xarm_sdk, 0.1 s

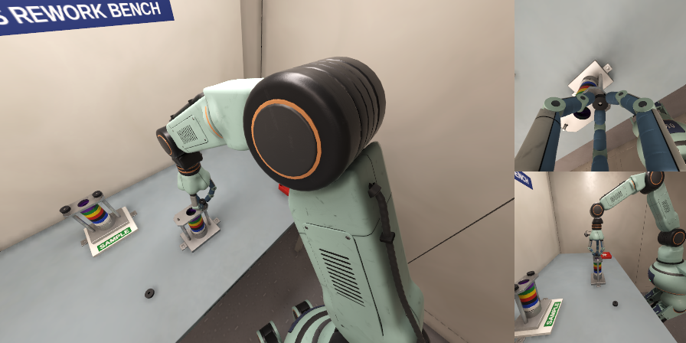R 454 183 1017, 1 0 -100, -80 -61 -1, 20, tips 0 -18 146, 15 9 146, -16 9 146. Base. Camera 47 175 1515, 64 -31 -70, -43 -90 0
arm.set_servo_cartesian([454.3, 183.2, 1017.1, -179.3, -0.3, -52.7])
arm.set_gripper_position(117)
arm.move_thumb(0.0, -17.7, 146.0)
arm.move_index(15.2, 9.0, 146.1)
arm.move_middle(-15.9, 8.5, 146.3)
base.move(0.0, 0.0, 0.0)

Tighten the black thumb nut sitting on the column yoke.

arm.set_servo_cartesian([454.3, 183.2, 1018.1, -179.6, -0.4, -33.9])
arm.set_gripper_position(144)
arm.move_thumb(0.0, -20.7, 146.1)
arm.move_index(17.7, 10.5, 146.1)
arm.move_middle(-18.5, 10.0, 146.3)
base.move(0.0, 0.1, 0.0)
